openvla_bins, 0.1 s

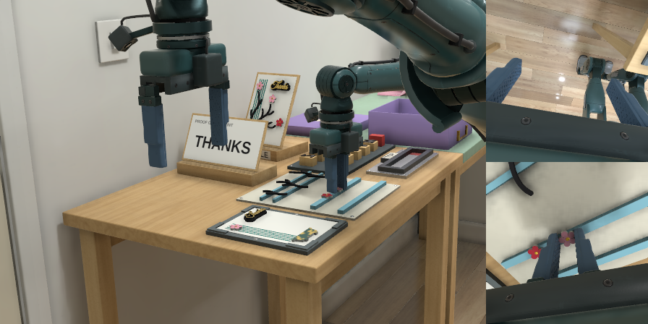R 189 46 1336, 5 96 26, 74 -21 64, 20. L -65 -20 820, 4 97 26, 57 -23 79, 110. Base. Camera 420, -4 -97 -26

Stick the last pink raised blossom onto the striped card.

128 127 128 128 128 128 0 128 128 128 128 128 128 255 128 128 128
